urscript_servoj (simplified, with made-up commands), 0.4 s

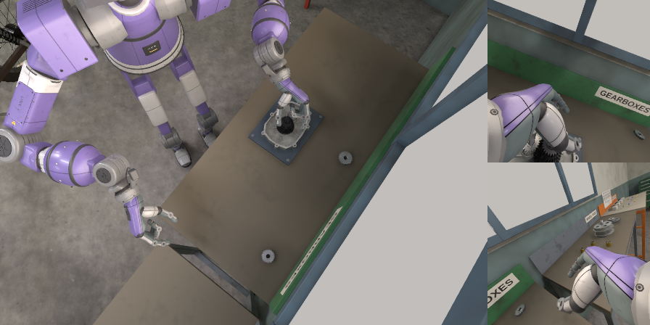R joints 47 57 -39 123 11 -58 126, 552 -201 161, 58 58 -57, 70 -71 0, 30, tips 15 16 124, 15 77 126, 7 44 74, -10 40 66. L joints -1 50 2 138 7 -55 112, 441 261 125, 60 -51 -61, -65 -76 1, 37, tips 15 -11 124, 15 -82 126, 7 -44 74, -10 -40 66. Torso joints 470. Base. Camera 711 -52 1081, -24 13 -96, 49 87 -1
right: servoj([0.8210, 1.0029, -0.6833, 2.1525, 0.1908, -1.0078, 2.1953])
right: rq_move(177)
right: set_thumb([0.015, 0.016, 0.124])
right: set_index([0.015, 0.077, 0.126])
right: set_middle([0.007, 0.044, 0.074])
right: set_ring([-0.010, 0.040, 0.066])
left: servoj([-0.0187, 0.8670, 0.0403, 2.4156, 0.1254, -0.9684, 1.9529])
left: rq_move(157)
left: set_thumb([0.015, -0.011, 0.124])
left: set_index([0.015, -0.082, 0.126])
left: set_middle([0.007, -0.044, 0.074])
left: set_ring([-0.010, -0.040, 0.066])
set_torso([0.470])
set_base([0.000, 0.000, 0.0000])

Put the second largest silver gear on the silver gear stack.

right: servoj([0.8212, 1.0042, -0.6825, 2.1535, 0.1922, -1.0063, 2.1954])
right: rq_move(178)
right: set_middle([0.007, 0.044, 0.073])
right: set_ring([-0.010, 0.040, 0.065])
left: servoj([0.4505, 0.6797, -0.3128, 2.2424, 0.0685, -1.1342, 1.8593])
left: set_thumb([0.015, -0.011, 0.125])
left: set_middle([0.007, -0.043, 0.073])
